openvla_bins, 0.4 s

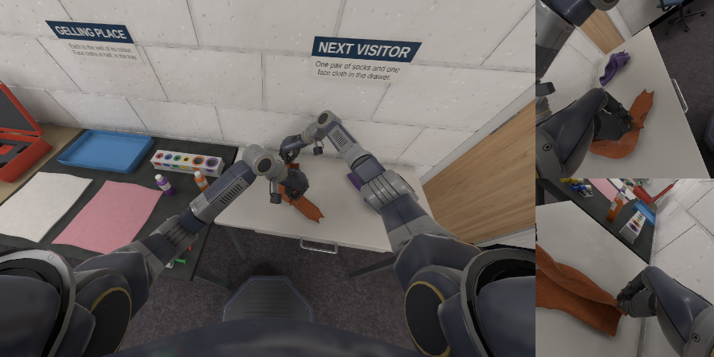R 88 -77 791, -4 57 82, -99 -15 6, 0, tips 14 40 125, 21 52 126, 4 51 125, -13 47 122, -27 49 110. L 95 63 644, 3 57 82, -98 16 -8, 0, tips 15 -39 125, 22 -50 126, 5 -49 125, -12 -47 122, -28 -49 110. Base. Head 0 55. Camera 1459, 0 -57 -82

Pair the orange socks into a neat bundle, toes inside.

144 138 136 128 124 122 0 128 128 128 128 128 128 128 128 128 128 128 128 128 128 128 168 149 149 128 106 95 0 128 128 128 128 128 128 128 128 128 128 128 128 128 128 128 128 128 128 128 128
